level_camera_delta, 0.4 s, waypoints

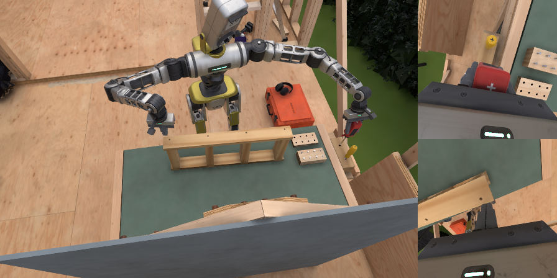R -240 1017 661, 0 100 0, -100 0 7, 0. L 688 1178 753, 6 93 -37, -99 0 -16, 42. Base. Camera 1317, -3 85 52, 100 4 0

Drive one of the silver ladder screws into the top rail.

R500500500500500500505 L388400475494503495478 B500500500
